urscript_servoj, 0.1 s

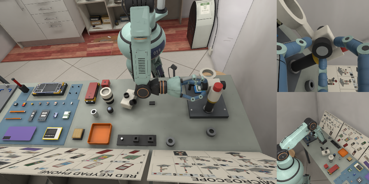R joints 44 58 102 92 92 -104, 506 -162 974, 71 71 -2, 62 -61 50, 47, tips 0 -31 146, 27 15 146, -27 16 146. Torso joints 311. Base. Camera 682 -597 1514, -52 33 -79, 67 74 -13
servoj([0.7625, 1.0199, 1.7787, 1.6062, 1.6071, -1.8117])
rq_move(171)
set_thumb([0.000, -0.031, 0.146])
set_index([0.027, 0.015, 0.146])
set_middle([-0.027, 0.016, 0.146])
set_torso([0.311])
set_base([0.000, 0.000, 0.0000])

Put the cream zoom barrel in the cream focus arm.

servoj([0.7796, 1.0214, 1.7773, 1.5902, 1.6133, -1.8116])
rq_move(138)
set_thumb([0.000, -0.044, 0.146])
set_index([0.038, 0.022, 0.146])
set_middle([-0.038, 0.022, 0.146])
set_base([0.000, 0.000, 0.0001])
